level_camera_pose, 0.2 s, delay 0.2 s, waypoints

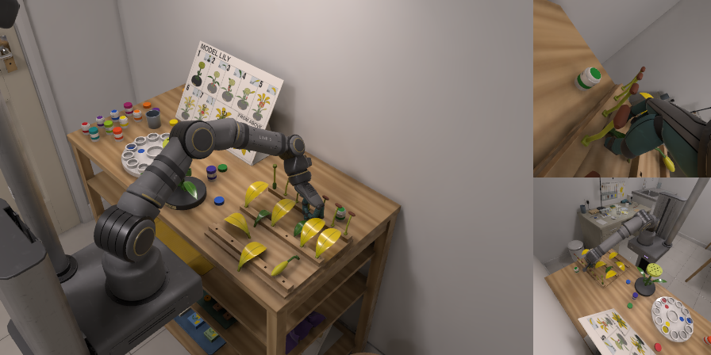R 123 986 995, -13 98 -14, 67 -2 -74, 6, tips 18 23 104, 17 58 105, 4 27 68. Base. Camera 1022, 0 64 77, 100 0 0
R531746499487598486567498426006t500500500i500500500m500500500 B500500500

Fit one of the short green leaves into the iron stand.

R530747498487598486567498426006 B500499500
